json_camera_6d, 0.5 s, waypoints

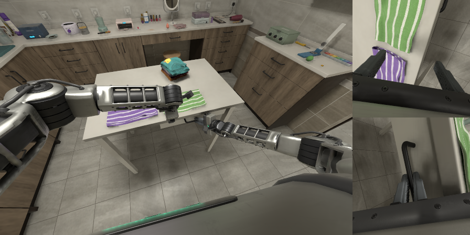R 127 16 726, -61 -21 77, -15 -92 -37, 10. L -40 -33 568, -13 15 98, 23 97 -12, 99. Base. Head -12 52. Camera 1345, 0 -61 -79
{"right": {"position": [0.127, 0.016, 0.726], "rotation": [-0.781, 0.338, -0.526, -0.149, -0.918, -0.368], "gripper": 0.010}, "left": {"position": [-0.040, -0.033, 0.568], "rotation": [0.965, -0.208, 0.160, 0.228, 0.966, -0.122], "gripper": 0.099}, "base": [0.000, 0.000, 0.000], "head": [-0.210, 0.908]}

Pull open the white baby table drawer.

{"right": {"position": [0.183, 0.169, 0.604], "rotation": [-0.778, 0.338, -0.529, -0.145, -0.917, -0.372], "gripper": 0.001}, "left": {"position": [-0.040, -0.032, 0.567], "rotation": [0.965, -0.208, 0.160, 0.228, 0.966, -0.120], "gripper": 0.099}, "base": [0.000, 0.000, 0.000], "head": [-0.208, 0.909]}
